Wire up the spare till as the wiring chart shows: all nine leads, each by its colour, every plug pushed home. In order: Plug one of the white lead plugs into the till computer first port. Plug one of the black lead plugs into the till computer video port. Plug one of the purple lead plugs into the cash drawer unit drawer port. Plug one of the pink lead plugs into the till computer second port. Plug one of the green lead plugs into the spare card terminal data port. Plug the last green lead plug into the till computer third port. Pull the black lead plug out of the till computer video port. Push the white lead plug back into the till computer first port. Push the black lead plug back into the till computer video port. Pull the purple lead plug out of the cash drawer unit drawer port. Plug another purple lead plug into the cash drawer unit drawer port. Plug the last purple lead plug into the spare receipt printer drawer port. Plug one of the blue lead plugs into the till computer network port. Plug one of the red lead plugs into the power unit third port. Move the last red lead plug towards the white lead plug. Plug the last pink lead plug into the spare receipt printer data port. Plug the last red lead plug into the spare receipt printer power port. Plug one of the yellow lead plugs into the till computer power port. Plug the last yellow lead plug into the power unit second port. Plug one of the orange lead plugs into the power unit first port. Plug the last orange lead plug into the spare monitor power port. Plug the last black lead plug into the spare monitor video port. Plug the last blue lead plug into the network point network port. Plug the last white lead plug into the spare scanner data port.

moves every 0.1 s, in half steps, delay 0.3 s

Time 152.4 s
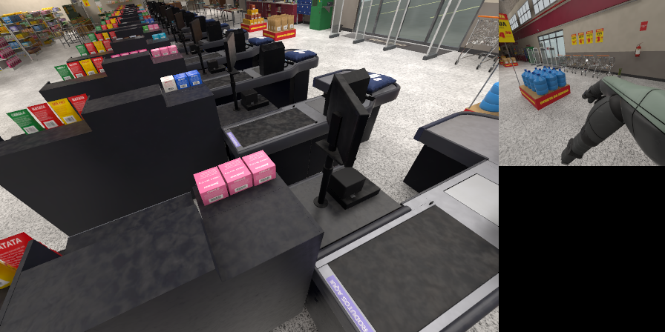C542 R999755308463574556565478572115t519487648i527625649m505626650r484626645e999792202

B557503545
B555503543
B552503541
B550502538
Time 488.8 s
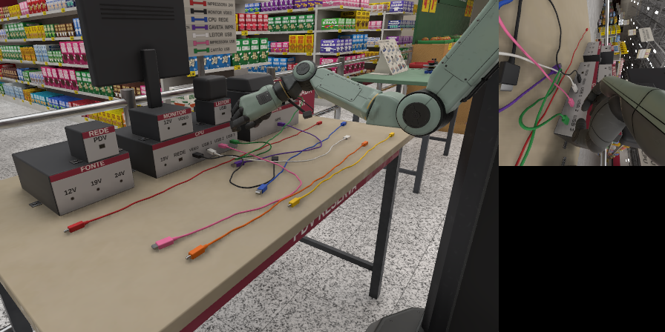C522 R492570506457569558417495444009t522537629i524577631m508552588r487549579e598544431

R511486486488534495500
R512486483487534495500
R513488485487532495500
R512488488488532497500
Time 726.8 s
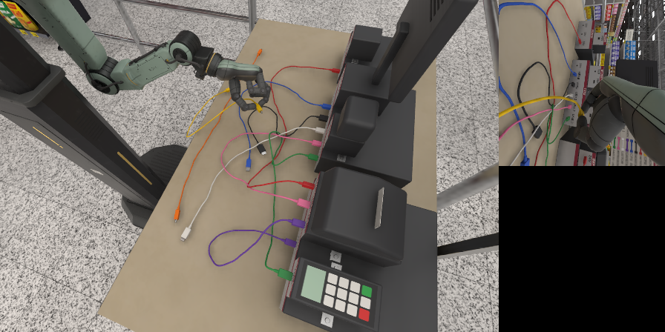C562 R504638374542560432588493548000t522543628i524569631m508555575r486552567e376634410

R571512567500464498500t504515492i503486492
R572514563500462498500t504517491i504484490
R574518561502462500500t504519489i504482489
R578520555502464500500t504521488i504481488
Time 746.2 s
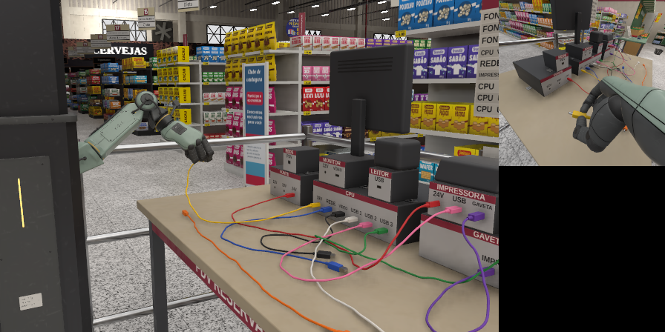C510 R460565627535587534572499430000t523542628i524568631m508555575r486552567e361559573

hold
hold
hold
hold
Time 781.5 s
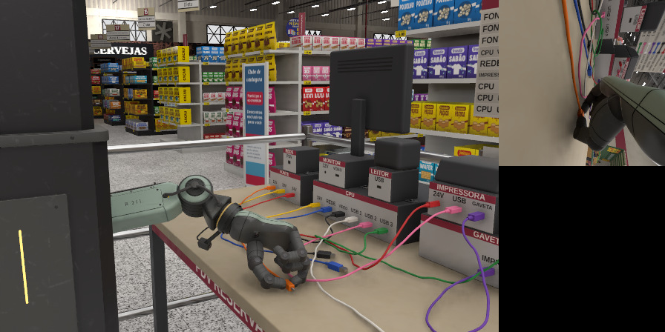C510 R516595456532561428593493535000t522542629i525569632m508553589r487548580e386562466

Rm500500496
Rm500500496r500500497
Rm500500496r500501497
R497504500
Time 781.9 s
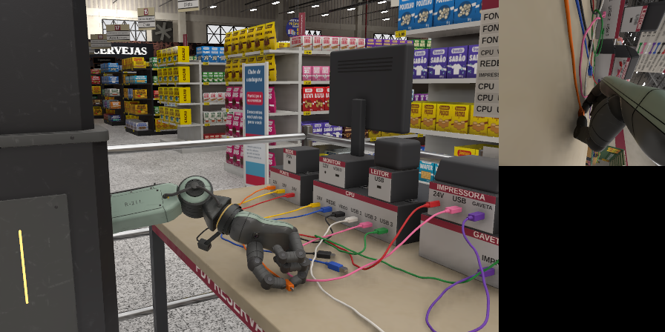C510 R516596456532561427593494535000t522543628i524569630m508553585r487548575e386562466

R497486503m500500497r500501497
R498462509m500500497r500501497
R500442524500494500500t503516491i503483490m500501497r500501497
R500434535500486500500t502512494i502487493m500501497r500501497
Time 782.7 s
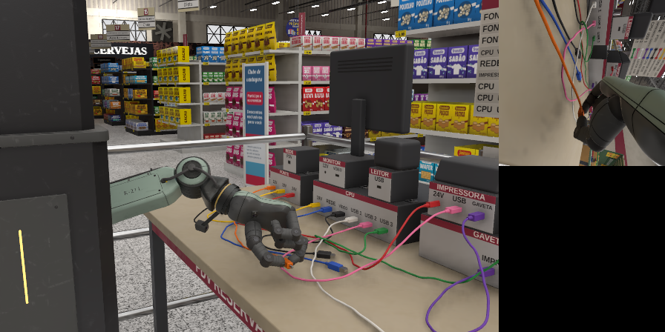C510 R515584461535561429591494540000t522543628i524568631m508554576r487550568e386562466

R503460562500466500500t503518490i504482488
R505464563501464499500t503520489i503480487
R503468565501464499500
R503470565500464500500
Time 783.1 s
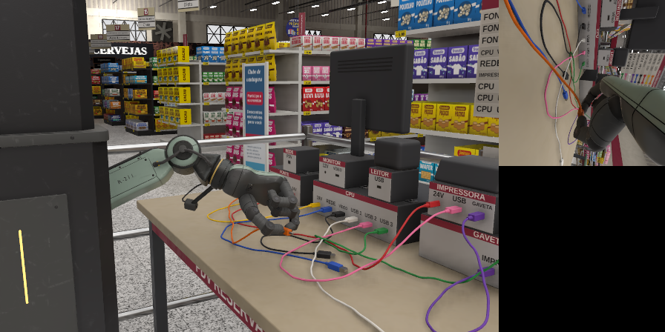C510 R516573474552560439578494562000t522543628i526568631m508554575r487552567e385562466

R507472566501464501500
R509474568503466500500
R509476568501464499500
R509478568500464500500
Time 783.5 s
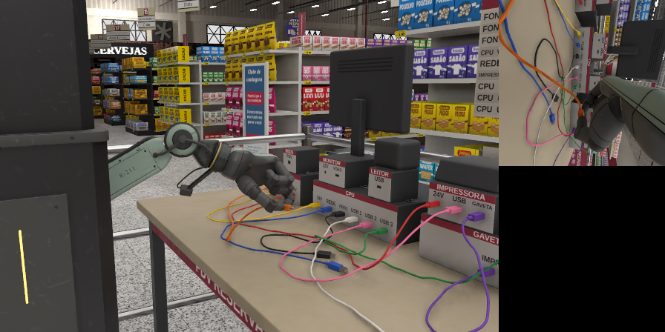C510 R517565489567559456559494581000t521542628i524568631m508555575r487552567e387562466

R509480568501464501500
R510482569501464501500
R513484569503464500500
R515484567503464500500
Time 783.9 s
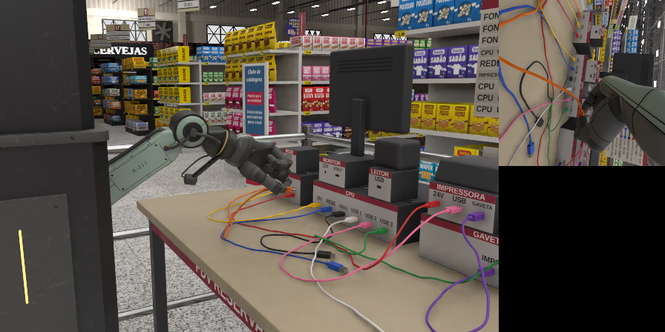C510 R519559505577559475535494593000t521542628i524568631m508555575r487552567e393562468

R515486567500464500500
R518488570500464500500
R520490570501464501500
R520492570501464501500
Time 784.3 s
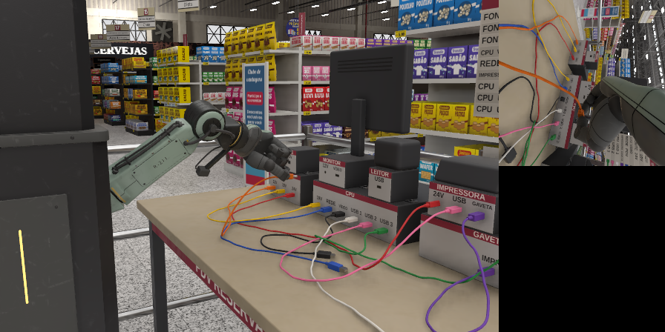C510 R522555522581559497509493599000t521542628i524568631m508555575r487552567e403560471

R522494568501464501500
R523496567501464501500
R527500568503464500500
R533504568503468500500
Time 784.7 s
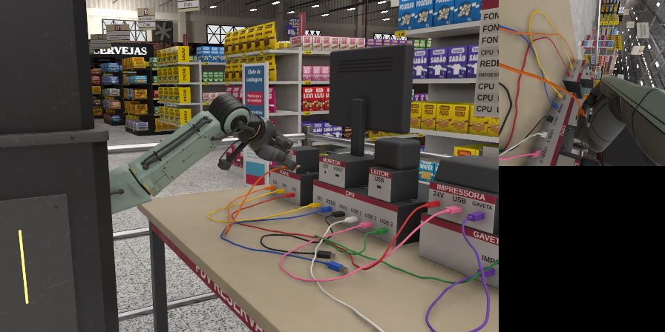C510 R525553538579558519482494598000t521542628i524568631m508555575r487552567e416557476

R540510572501478501500
R545516573
R544520559500498500500
R539522538
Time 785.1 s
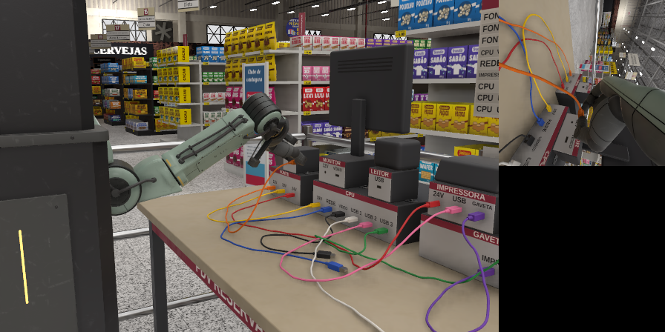C510 R531553555572558539457493590000t521542628i524568631m508555575r487552567e431551481

R522514517500500500500
hold
Rt504519490i504481487
Rt504515492i503485490
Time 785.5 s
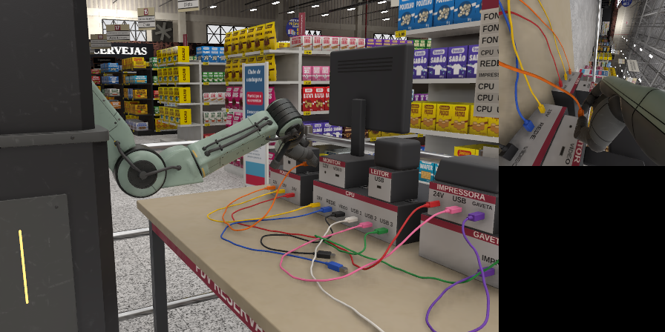C510 R540557568570558542453493588000t521542628i524568631m508555575r487552567e441545488

Rt503510495i502489493m500500499r500500499
Rt502508496i500490494
Rr499500500
R501502499t502509496i502491495m500500501r500500501
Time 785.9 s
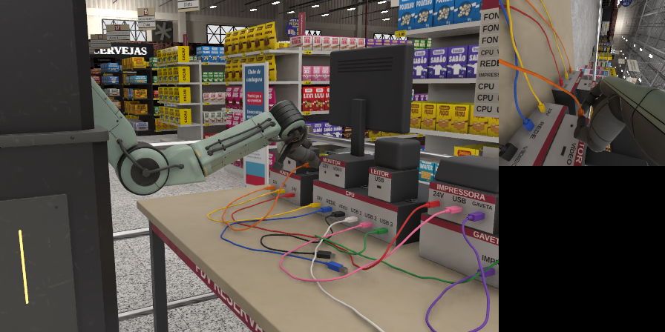C510 R541557568570558542453493588000t522543628i526568631m508555575r487552567e441544488

hold
R500500500
hold
hold
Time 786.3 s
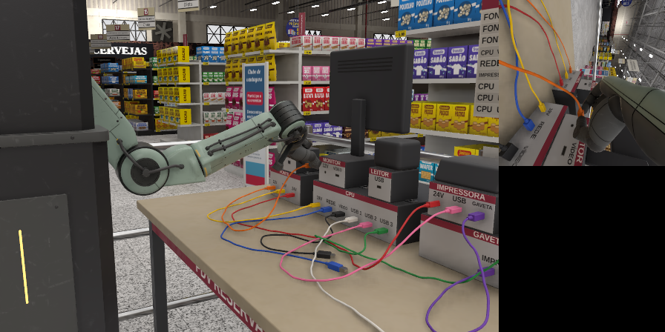C510 R541558568570558542453493588000t522542628i524568631m508555574r486552566e441544488

R503510503499498504500
R509522505497498506500
R513522506497498506500
R513516506497498506500
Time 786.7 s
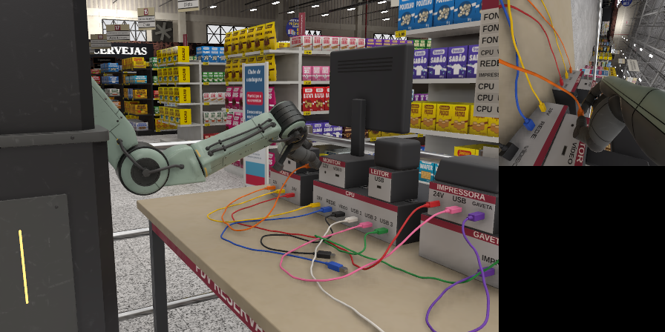C510 R541558568570558542453493588000t523542628i526568631m508555575r486552567e442544488

R513510506
R513506506499500501500
R510504507
R507502504
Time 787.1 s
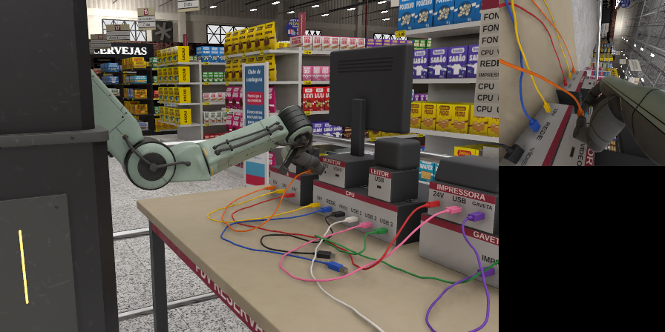C510 R544563570566562542452492587000t523542628i526568631m508555575r486552567e445541489

R507500504
R509498502
R507498504
R506500503
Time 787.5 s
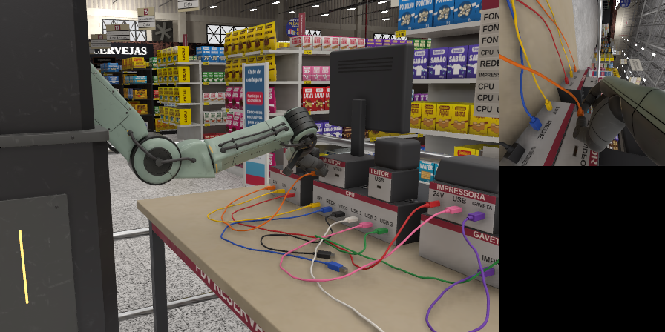C510 R546564571565563542452493587000t523542628i526568631m508555575r486552567e448539490

hold
Rt501510496i501490494
R501500501
Rt502511495i502489493
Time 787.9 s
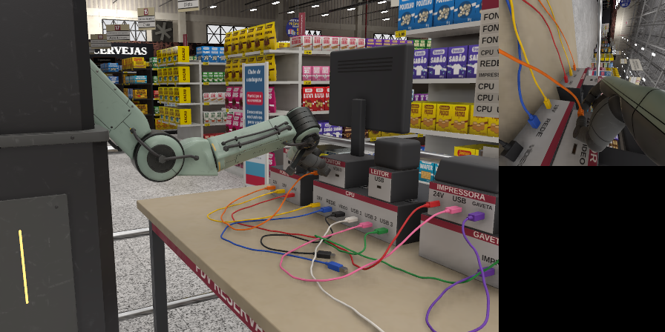C510 R548564572566563542452493587000t523542628i526568631m508555575r486552567e449538491

Rt502515493i502486491
R503500503501502499500t503517492i503484490
R503502503500504497500t502515493i499486492
R502502504501504496500t502517491i496485490
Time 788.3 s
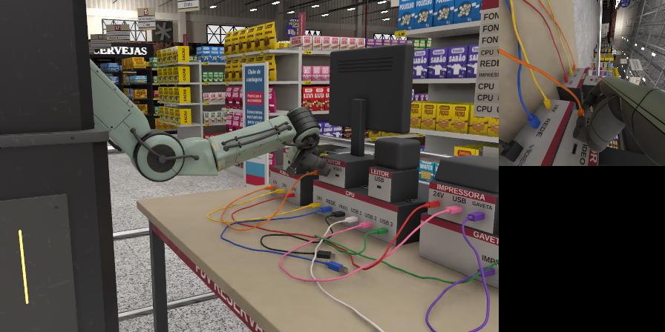C510 R548564572566563542452493587000t523542628i525568631m508555575r486552567e449538491

R506498503t503519490i503482488
R507498504t503521488i504481487
R507500504i503480487
R509500505
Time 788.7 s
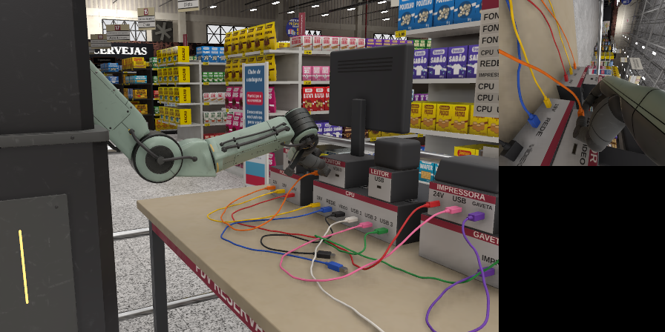C510 R548564572568561541454493588000t523542629i524568631m508555575r486552567e448539491

R509500505
R510500504
R512500505
R513500506
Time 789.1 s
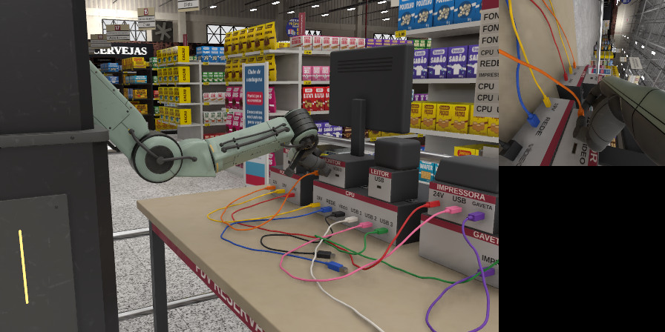C510 R548564572568561541454493588000t523542628i525568631m508555575r486552567e448538491

R513500506
R513500506
R516502506
R517502508
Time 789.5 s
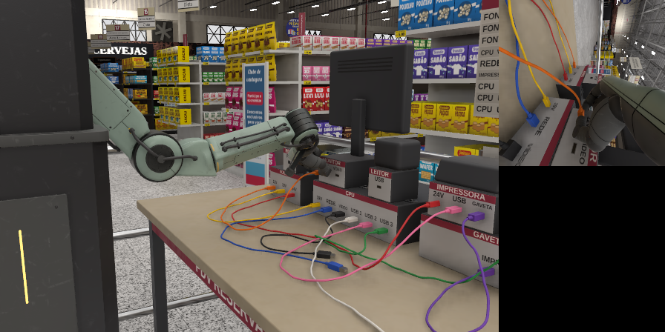C510 R549564573568561541454493588000t524542628i525568630m508555575r486552567e449538491

hold
R512500505
hold
hold
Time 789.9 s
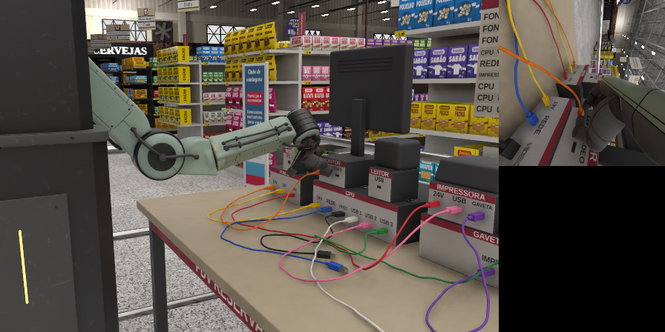C510 R550564573568561541454493588000t524542628i525568630m508555575r486552567e450537492

R506500503t501519490i504482489
R503500500t500509496i502491496
Rt500499500i500499500
R501498501i500501500
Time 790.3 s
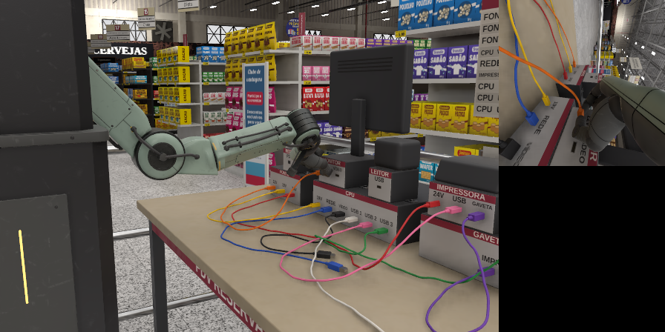C510 R550564573568561541454493588000t524542628i525568630m508555575r486552567e450537492

R500490500t500499500
R497480497t500499500i500501500
R485468492t500498500i500502500
R474460484500502500500t500495500i499507500m500499503r500499503
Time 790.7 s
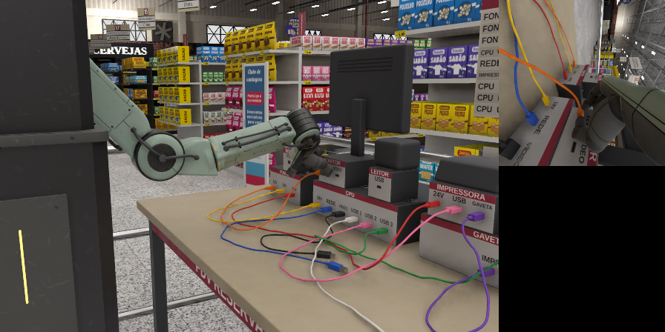C510 R550563573568561541454493588003t524540629i524569631m508555575r486552567e449538492

R464458468499510501500t499491501i499510499m500498508r500497507
R458458451499516504500i499509500m500498509r500497508
R460468434497520506500t498497500m500499509r500498508
R467484414496526510500m500500506r500499506
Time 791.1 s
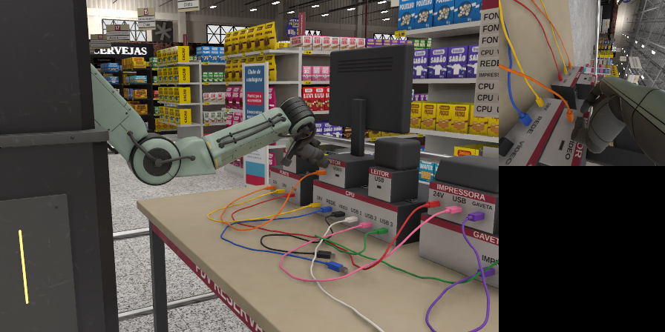C510 R546556570569561539455493589008t524537629i524573631m508554577r487552569e447540491

R477500401496532510500m500500504
R482512398496532510500m500500502
R487524399498532511500r500500501
R492530398498534511500m500500501
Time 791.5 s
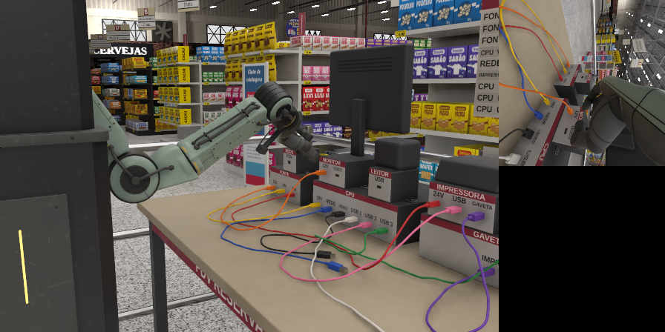C510 R538550553571565526472493596015t522532629i523580631m508552588r487549578e437547485

R495538401496532510500
R498544404499532510500
R500550408499534510500
R501556412499532510500
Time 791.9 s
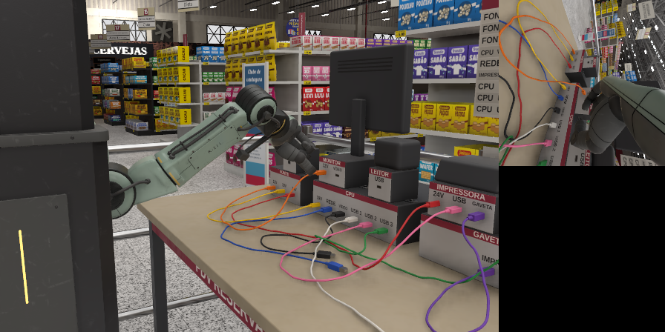C510 R535556530570571507497493600015t522532629i523580631m508552589r487548580e428553477

R502564421501532511500
R504574428502534510500
R503578443500526506500
R503578464499514504500
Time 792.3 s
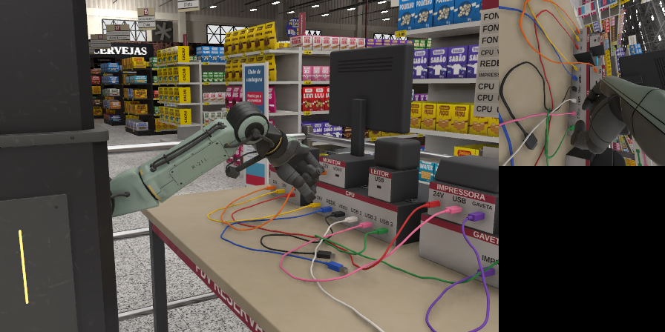C510 R535568509563577491522493597015t522532629i523580631m508552589r487548580e419557472

R501558482
R498528493
hold
hold
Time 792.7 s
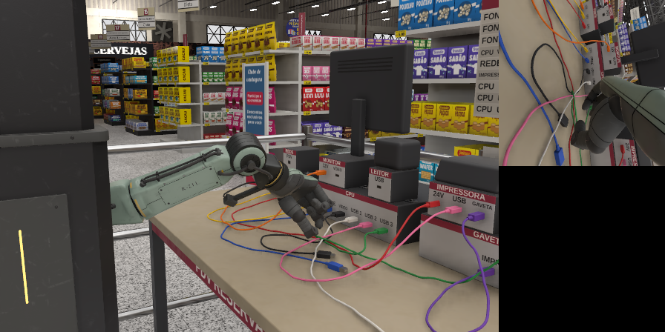C510 R536584498557580482537494593015t522532629i523580631m508552589r487548580e413558469

hold
hold
R501498501
hold
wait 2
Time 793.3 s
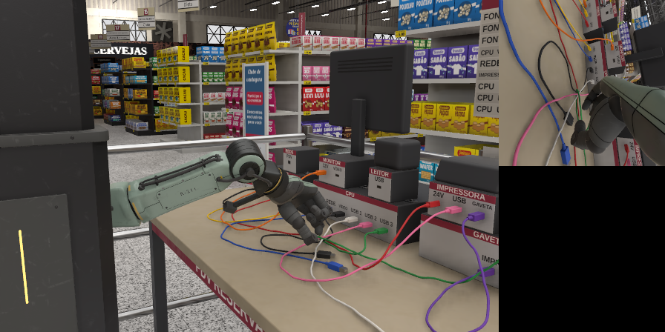C510 R536586497557580482537494593015t522532629i523580631m508552589r487548580e412559469

R510516498495498485500
R517532496490496472500
R510538498489496468500
R503538500489496471500
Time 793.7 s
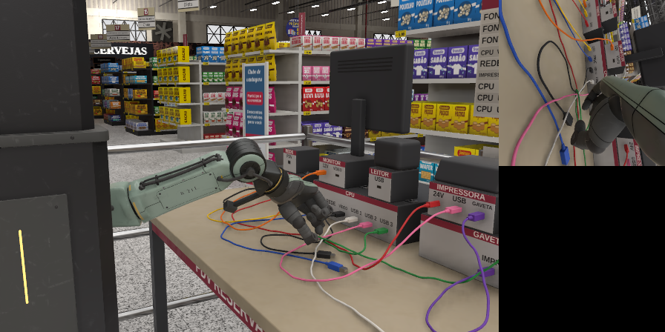C510 R537586497559579482537494593015t522532629i523580631m508552589r487548580e412559469

R501534499492496482500
R500526497497498492500
R499516499
hold
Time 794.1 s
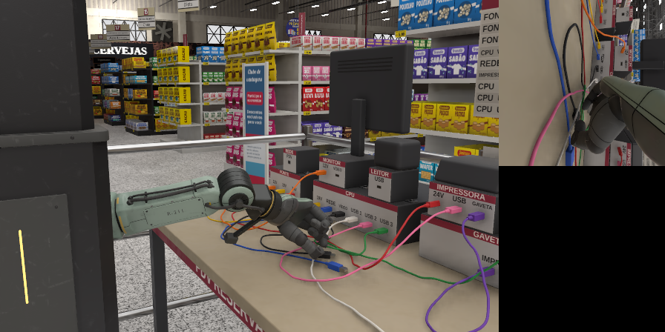C510 R539594497574563478533494594015t522532629i523580631m508552589r487548580e405560469

Rt502499500
hold
Rt502501501i500498500
Rt501504501i500495500
hold
R500506500t502504500i501495500
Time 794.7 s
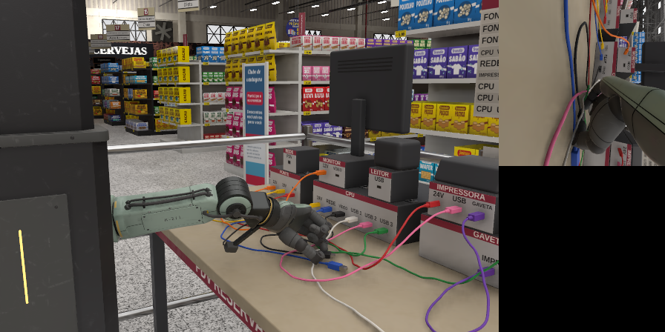C510 R540596496576561478532494594015t521533628i523580631m508552589r487548580e404560469

Rt502503500i501494500
hold
Rt502503500i501494500
Rt501499500i500498499
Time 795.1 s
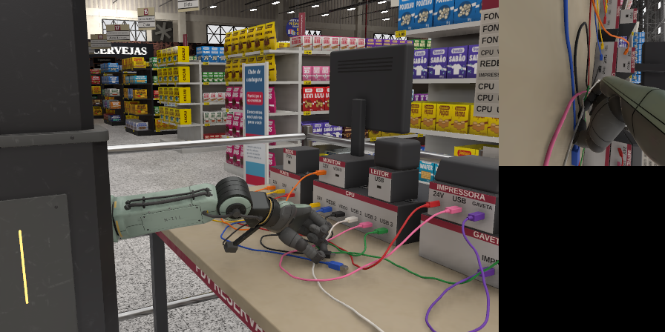C510 R539596496576561478532494594010t521536629i523576631m508552589r487548580e404560469

Rt502507496i502491495m500500498r500500498
Rt503516492i504483490m500500496r500500496
Rt504521489i505479487
Rt503520490i503479488m500500496r500500496
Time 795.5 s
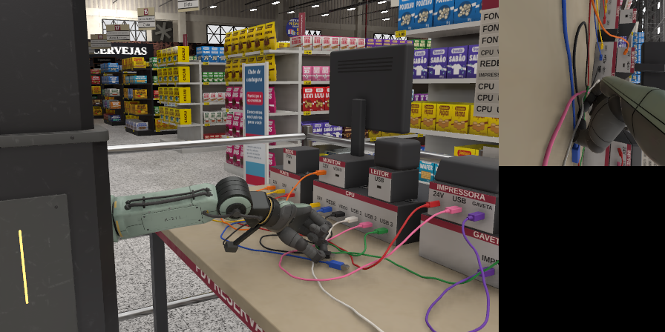C510 R540596497576561478532494594008t521536629i524574631m508552589r487548580e404560469

Rm500500496r500500497
Rm500500496r500500497
R499504499t504521490m500500496r500501497
R499486501m500500496r500501497
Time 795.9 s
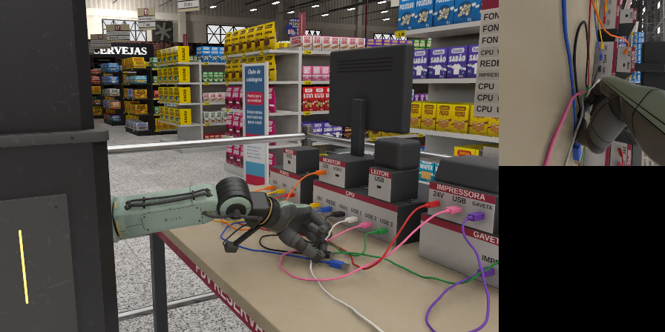C510 R540596497576561478532494594006t521538628i524572630m508552584r487549575e404560469

R496462504500498500500
R495436514500490500500t503520490i503480489m500500497r500501497
R493422523500480500500t502516493i502483492m500501497r500501497
R492416536501472499500t502514493i502485492
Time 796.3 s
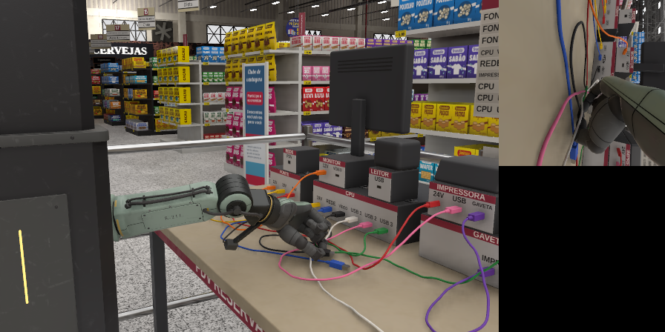C510 R539593497576561478532494595005t522538628i525572631m508552579r487549571e404560469

R491418549501466499500t503517492i504483490m500501498r500501498
R490422559500466500500t503519491i504481489m500501499
R492428566500466500500t503521489i501479487
R492436574501466499500t503522488r500501500
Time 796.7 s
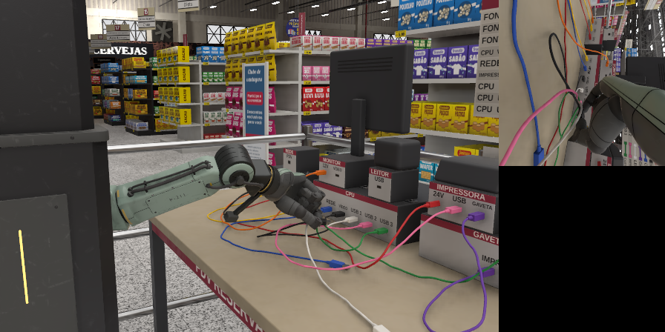C510 R538576504579560491516494599006t521538629i524572631m508553576r487550568e407560469

R495444580501466499500t504522489i502478487
R500452584501464499500
R506460586503464500500
R513470590503464500500
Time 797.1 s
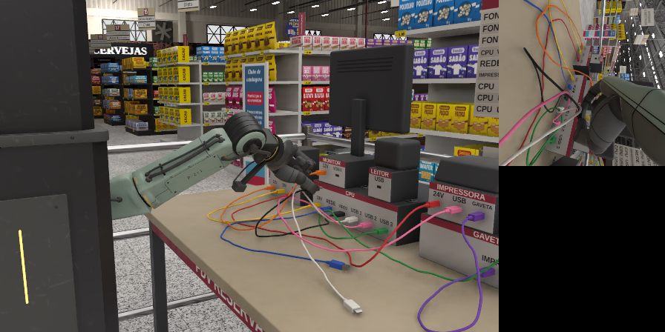C510 R535561520580559512490494599006t521538629i527572631m508554575r487552567e416558471

R521480590503466500500
R533496586501472501500
R542510576500480500500i505477485
R544518556501488499500
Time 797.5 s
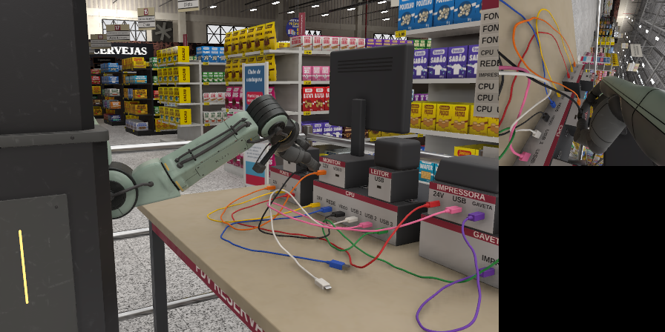C510 R537553540574558533464493593006t520538629i524572632m508554575r487552567e429553476

R539522535
R522514515
R506504503
Rt503520489i504479486
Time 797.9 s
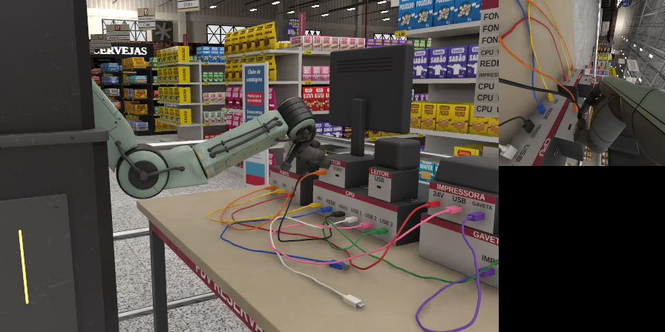C510 R546556555569558543452493588006t520538629i524572632m508554575r487552567e443544482

Rt503516492i504482489r500500499
Rt502511495i502486492m500501499r500501499
Rt502510496i502488493r500500499
R501500499
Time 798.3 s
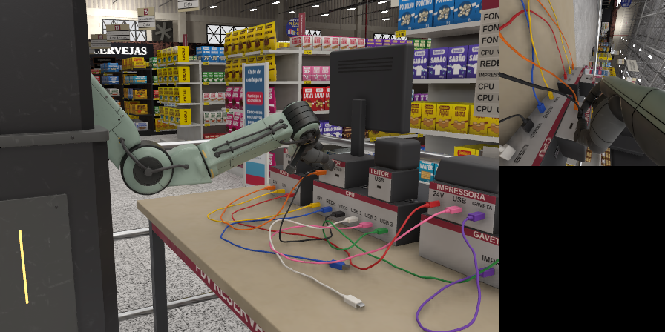C510 R547557557569558543452493588006t519538629i525572632m508554575r487552567e445543483

R501500499m500499501r500499501
hold
hold
R504512501499502510500
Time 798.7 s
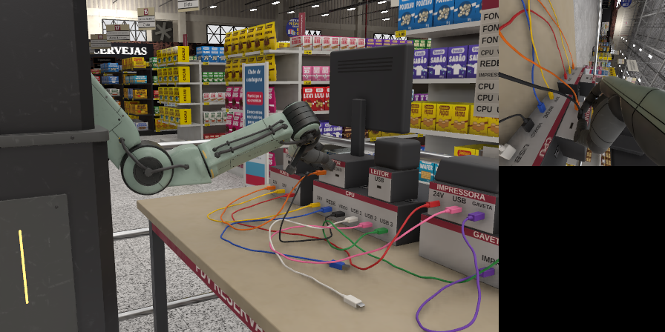C510 R547557557569558543452493588007t519537629i524572631m508555574r487552566e445543483

R507522504498504517500
R512524505497502519500
R512520505498502517500
R512514505499502510500t501511495i503487492
R512508505t500510496i502488493
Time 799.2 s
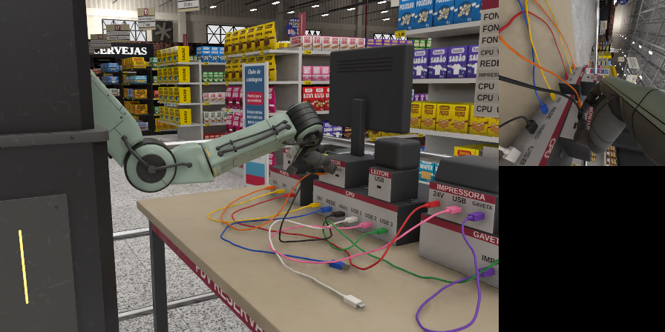C510 R548560557566563541454490588007t519537629i524572631m508554575r487552567e447541484

R510504504
R507502504
R507500504
R507500504
